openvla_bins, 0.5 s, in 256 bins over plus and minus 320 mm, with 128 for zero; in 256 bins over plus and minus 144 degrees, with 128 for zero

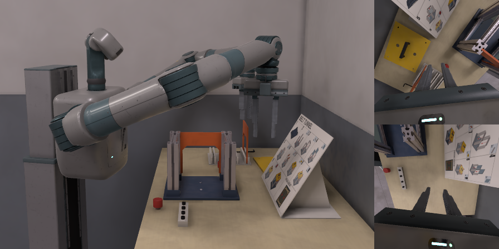R 236 27 1404, 0 98 20, 98 5 -21, 42. L 245 -34 1909, 0 98 19, -76 12 -64, 30. Base. Camera 580, 0 -98 -20

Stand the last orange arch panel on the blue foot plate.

128 128 128 128 128 128 84 135 125 177 128 153 133 60 128 128 128
